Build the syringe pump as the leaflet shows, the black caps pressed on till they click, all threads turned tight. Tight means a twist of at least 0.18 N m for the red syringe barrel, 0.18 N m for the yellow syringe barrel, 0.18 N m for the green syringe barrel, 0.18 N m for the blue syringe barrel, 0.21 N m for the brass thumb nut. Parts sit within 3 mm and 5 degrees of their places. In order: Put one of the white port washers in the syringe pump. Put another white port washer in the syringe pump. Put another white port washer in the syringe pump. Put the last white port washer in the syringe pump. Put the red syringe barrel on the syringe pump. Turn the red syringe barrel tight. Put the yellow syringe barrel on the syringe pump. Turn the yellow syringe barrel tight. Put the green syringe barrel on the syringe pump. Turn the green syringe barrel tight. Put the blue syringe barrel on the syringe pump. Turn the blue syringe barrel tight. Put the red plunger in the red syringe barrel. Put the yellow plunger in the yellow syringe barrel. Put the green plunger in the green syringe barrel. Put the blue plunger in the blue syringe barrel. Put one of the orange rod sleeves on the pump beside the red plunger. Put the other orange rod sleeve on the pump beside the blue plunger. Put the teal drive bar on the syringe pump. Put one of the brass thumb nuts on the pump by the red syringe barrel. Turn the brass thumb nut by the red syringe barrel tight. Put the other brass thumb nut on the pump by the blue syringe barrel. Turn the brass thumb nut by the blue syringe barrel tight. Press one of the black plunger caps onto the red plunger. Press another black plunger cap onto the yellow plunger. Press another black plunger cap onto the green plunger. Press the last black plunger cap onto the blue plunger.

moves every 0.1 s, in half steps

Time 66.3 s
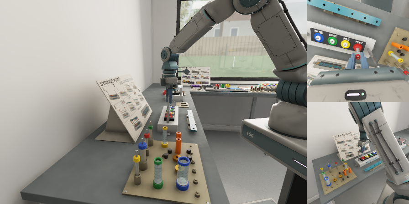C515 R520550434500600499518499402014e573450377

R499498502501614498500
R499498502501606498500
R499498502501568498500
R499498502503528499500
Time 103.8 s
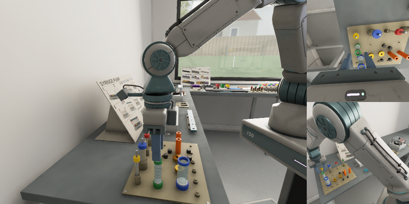C515 R502557335500600500517500598040e577455349

R500536500
R502530501
R500522500
R500512500
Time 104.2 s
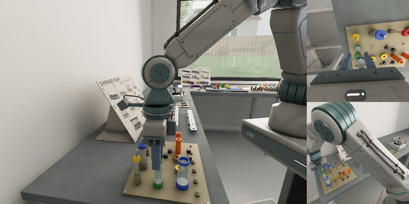C515 R502563335500600500517500598040e575457348

hold
hold
R500498500500500500460
hold
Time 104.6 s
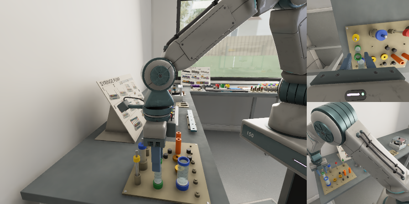C515 R502565335500600500517500598040e575458348

hold
R500500500
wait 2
R500486500
R500468500
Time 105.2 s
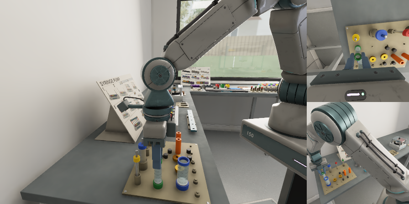C515 R502564335500600500517500598021e575457348

R500438504500498500500
R503416511500494500500
R506402531500482500500
R510400549500472500500
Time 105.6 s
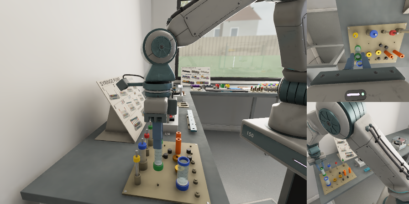C515 R502548337500600500512500599021e580451352

R512406566500462500500
R515414574501456498500
R514418580501452498500
R514420583500452500500
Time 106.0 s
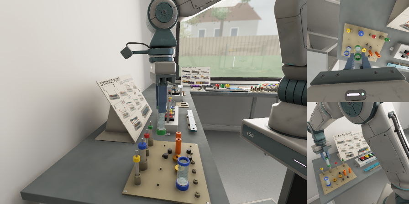C515 R505530352500600500482500598021e588443363

R516424584498450499500
R518430589500446500500
R516448597500442500500
R519466604500436500500
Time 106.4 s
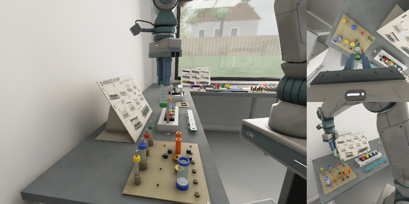C515 R508516370499600500447500585021e594437373

R521484609501434498500
R520494613500432500500
R520500613500432500500
R520500613500430500500
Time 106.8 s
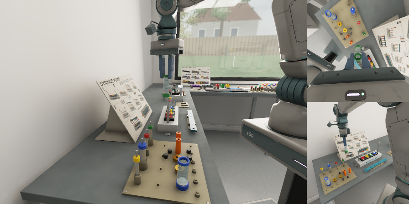C515 R512514390500600500417500556021e597435381

R521500612500430500500
R520500613500432500500
R520500613500432500500
R520500613500430500500
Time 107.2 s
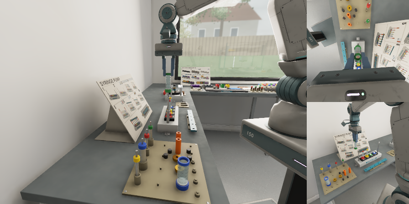C515 R516514417500600500400500505021e598436389

R521500612500430500500e489508533
R520502613500432500500
R520506611500432500500
R519516608500434500500
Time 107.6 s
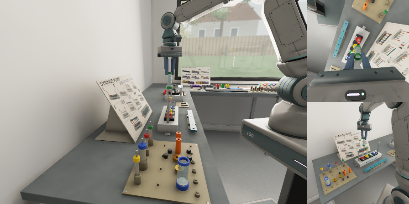C515 R520514437500600500407500464021e595438396

R517526591499444502500
R512534570499456502500
R512540557500464500500e497516548
R511560551501468498500e511518572
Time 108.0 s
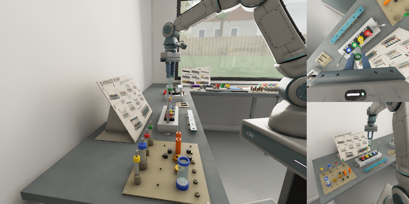C515 R523521456500600500428500430021e593441406

R509584546500472500500e518524592
R504590530499482502500e517524582
R501582510e506522556
R499558497e498516529
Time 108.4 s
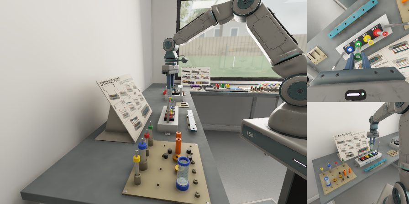C515 R525538463500600499439500421021e595446421

R499538497e498510517
R500518500e500506509
Re500502504
hold
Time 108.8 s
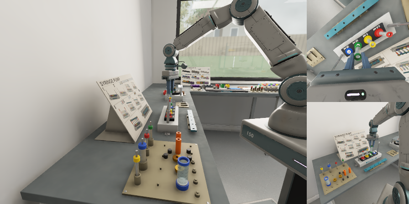C515 R525543462500600499438500421021e594447424

hold
R500508500
R501518498
R501522498
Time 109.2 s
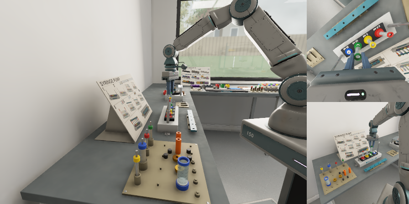C515 R525545462500600499438500421021e594448424

R500518500502500501500e501506512
R500516500e503508515
R500514500e504508514
R500508500e500506509
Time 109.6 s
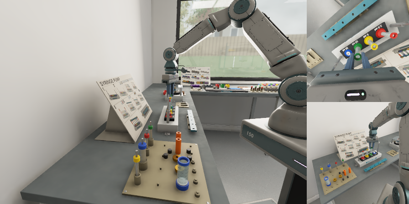C515 R525549462500600500438500421021e594449427

hold
hold
R499504502500544500500
R499504502500588500500
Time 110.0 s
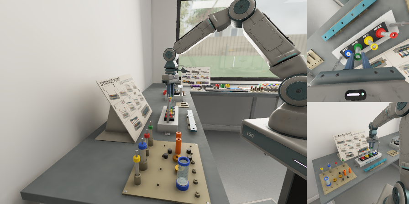C515 R525549462500600500431500428021e594449426

R499504502501612498500
R499504502501616498500
R499504502503616499500
R499504502503616499500
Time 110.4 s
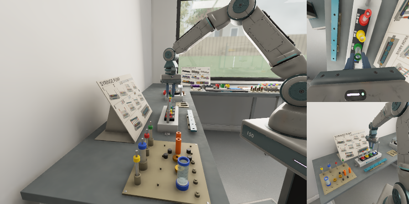C515 R525549462500600500400500498021e591448421

R499504502501616498500
R501504503501616498500
R502504501501614498500
R502504501501614498500
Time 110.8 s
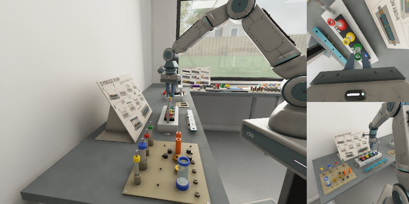C515 R524549462499600500429500570021e587448417

R502504501501616498500
R502504501501616498500
R502504501501616498500
R502504501501616498500
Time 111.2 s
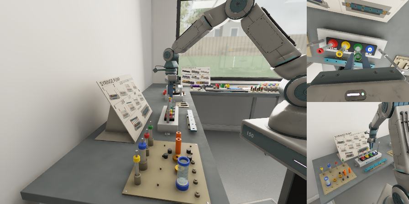C515 R524549462499600500501500600021e584448412

R502504501501616498500
R502504501501616498500
R502504501501616498500
R502504501501616498500
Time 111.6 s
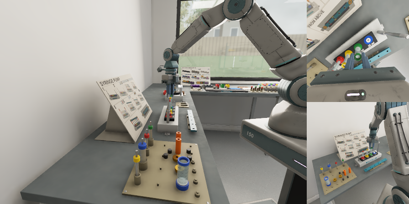C515 R524549462499600500573501568021e580449407

R503504499501614498500
R503504499501614498500
R502504501499616497500
R502504501499616497500
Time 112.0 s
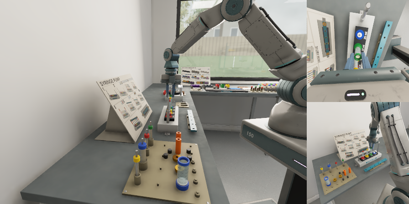C515 R525549462499600500600501495021e576450402

R500504500499616497500
R500504500501616498500
R500502500501616498500
R500502500501614498500
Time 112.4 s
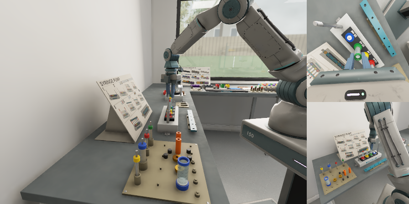C515 R525549462499600500566500424021e572453397

R500502500501614498500
R500502500501616498500
R500502500501616498500
R500502500501616498500e466530470
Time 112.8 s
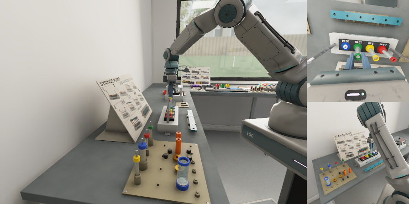C515 R525549462500600500491500400021e567457392

R499502502501616498500
R499502502501608498500
R499502502501570498500
R499502502500530500500
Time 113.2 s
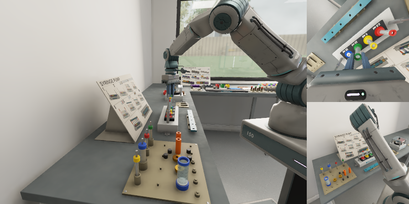C515 R525549462500600500430500428021e562462387

hold
hold
R501502503500500500513
hold
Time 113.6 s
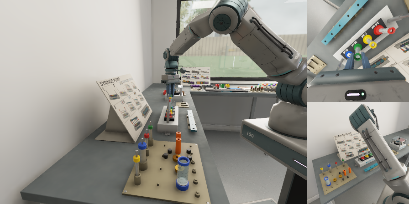C515 R525549462500600500428500430032e562462387

R500502500
hold
R499498497502492501500
R500500500500456500500
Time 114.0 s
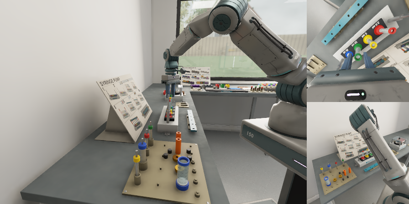C515 R525549462500600500429500429034e562462387

R500500500500414500500
R501500503500392500500
R500498500499388502500
R501500498499386502500
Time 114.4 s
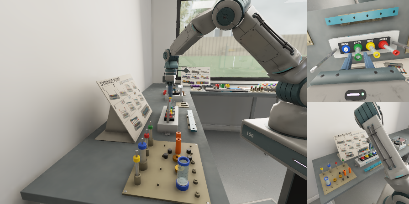C515 R525549462500600500489500401034e566457391

R500500500500386500500
R500500500500386500500
R500500500498386499500
R502498501497386501500
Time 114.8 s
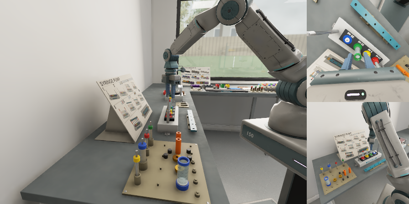C515 R525549462500600500564500423034e571453397

R500500500499386502500
R500500500499388502500
R500500500500388500500
R500498500500386500500
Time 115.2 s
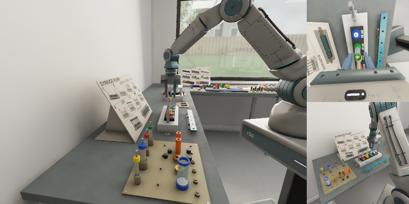C515 R525549462500600500600500493034e576451402

R500500500500386500500
R500500500498386499500
R500500500498386499500
R500500500497386501500
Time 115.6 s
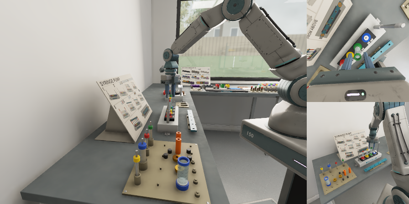C515 R525549462500600500581500559034e580449407

R500500500499388502500
R500500500499388502500
R498500499500386500500
R500498500500386500500
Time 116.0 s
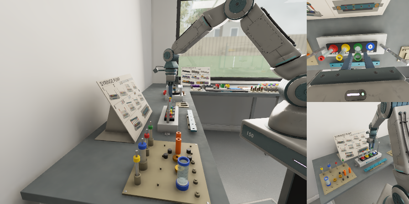C515 R525549462500600500504500600034e584448412

R500498500500386500500
R500500500498386499500
R500502500498386499500
R500500500497388501500
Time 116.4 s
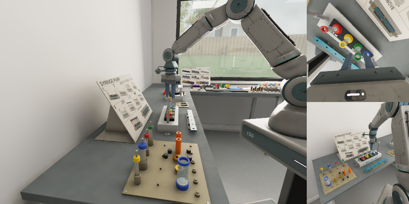C515 R525549462500600500438500578034e587448417

R500498500499388502500
R500498500499386502500
R500500500500386500500
R500502500500386500500
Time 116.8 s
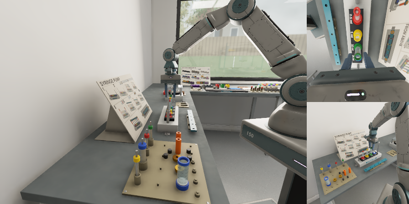C515 R525549462500600500401500510034e591448422

R500500500500386500500
R500500500498386499500
R500500500498394499500
R500500500499432502500
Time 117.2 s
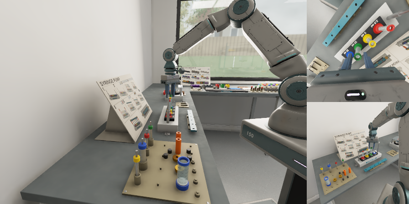C515 R525549462501600500429501429034e594449427

R500500500499472502500
hold
R498500499500500500466
R500500500500502500500
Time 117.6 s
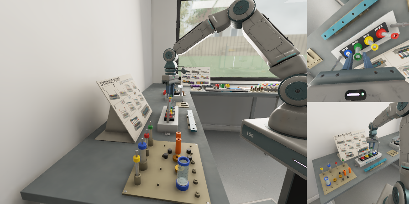C515 R525549462500600500439500421021e595450428

hold
hold
R500500500500508500500
R500500500500544500500
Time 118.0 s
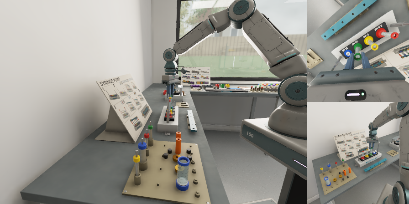C515 R525549462500600500438500421021e595450428

R500500500500586500500
R500500500501608498500
R500500500501614498500
R501500498501614498500
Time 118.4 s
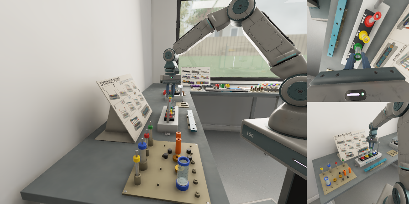C515 R525549462500600500402500479021e592449424

R501500498501614498500
R500500500501612498500
R500500500501614498500
R500500500501614498500
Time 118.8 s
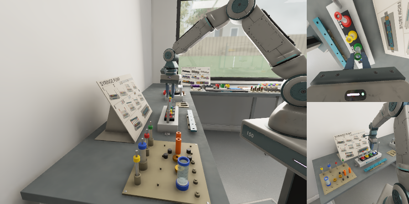C515 R525549462499600500417500556021e589448419

R500500500501614498500
R500500500501614498500
R500500500501614498500
R500500500501614498500
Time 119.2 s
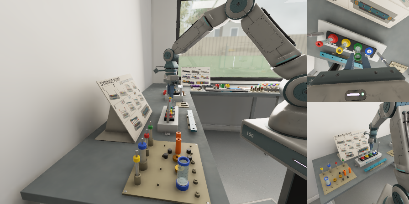C515 R525549462500600500483500598021e585448414

R500500500501614498500e476504469
R500500500501614498500
R500500500501612498500
R500500500503612499500
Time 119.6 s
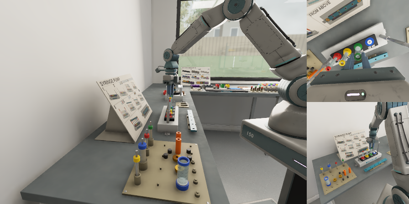C515 R525549462500600499559501581021e581449408

R500500500503614499500
R500500500501614498500
R502500501501614498500
R502500501501614498500
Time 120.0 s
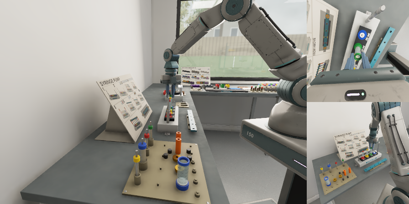C515 R525549462499600500599501514021e577450403

R502500501501614498500
R502500501501614498500
R502500501499614497500
R502500501499614497500
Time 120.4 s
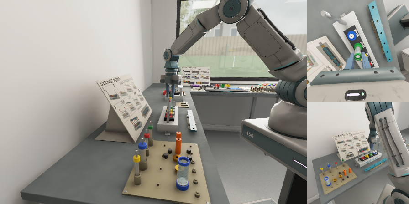C515 R524549462499600500585501447021e573452398

R502500501499614497500
R502500501501614498500
R502500501501612498500
R503500499501612498500
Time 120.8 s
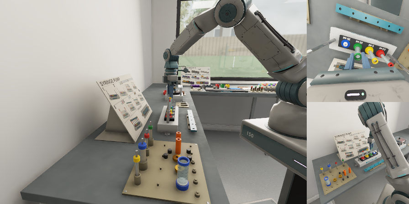C515 R524550462499600500511500401021e568456393

R503498499501614498500
R503498499501614498500
R504498500501606498500
R503498499501570498500
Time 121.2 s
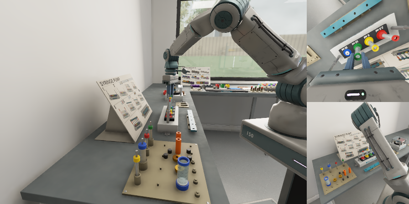C515 R524550462499600500437500422021e563461388

hold
hold
hold
R503498499499500497513
